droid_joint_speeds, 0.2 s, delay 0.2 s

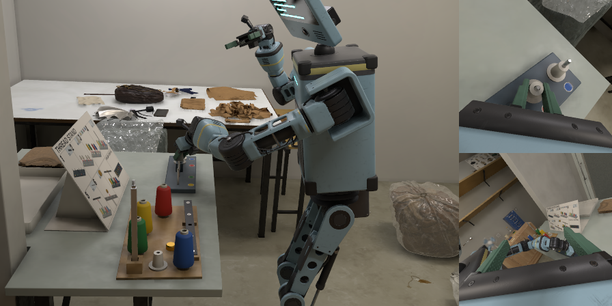R joints 34 59 31 125 -58 73 13, 325 -306 510, 48 87 -13, 77 -49 -41, 110. L joints 67 2 -76 74 -142 55 28, 535 -131 59, 46 -45 -76, -70 -72 0, 26. Torso joints 512. Base. Camera 267 1682 724, 3 -94 -33, -100 -5 5

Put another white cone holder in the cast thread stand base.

[0.00, 0.00, 0.00, 0.00, 0.00, 0.00, 0.00, 0.00, -0.01, -0.01, -0.01, -0.03, 0.00, -0.02, 0.00, 1.00, 0.000, 0.000, 0.000, 0.00]
